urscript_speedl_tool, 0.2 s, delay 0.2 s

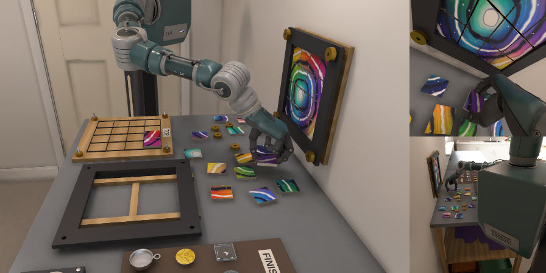R 168 405 684, 0 100 0, 99 0 -14, 44, tips 15 16 125, 24 74 125, 7 74 125, -10 41 57, -22 41 51. Base. Camera 452, 1 46 89, 100 -2 0

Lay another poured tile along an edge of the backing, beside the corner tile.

speedl(in_tool([0.034, -0.240, -0.012, -0.01, -0.01, 0.00]), a=5)
rq_move(178)
set_thumb([0.000, 0.000, 0.000])
set_index([0.000, 0.000, 0.000])
set_middle([0.002, 0.006, 0.002])
set_ring([0.000, 0.000, 0.000])
set_little([0.000, 0.000, 0.000])
set_base([0.000, 0.000, 0.00])
